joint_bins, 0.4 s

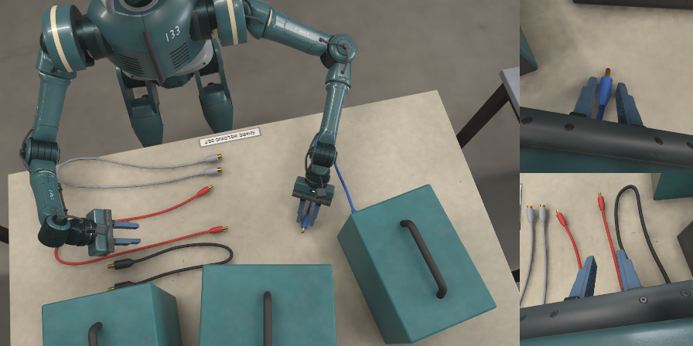R joints 50 28 -26 79 -95 95 -59, 541 -145 131, 0 70 -71, 100 -1 0, 30. L joints 43 64 -58 93 -106 35 -6, 568 324 23, 63 -33 -70, -47 -88 0, 28. Torso joints 356. Base. Camera 892 144 1323, -35 6 -93, 20 98 -2

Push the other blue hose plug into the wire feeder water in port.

128 128 128 128 128 128 128 70 127 125 127 124 128 126 126 65 128 128 128 128
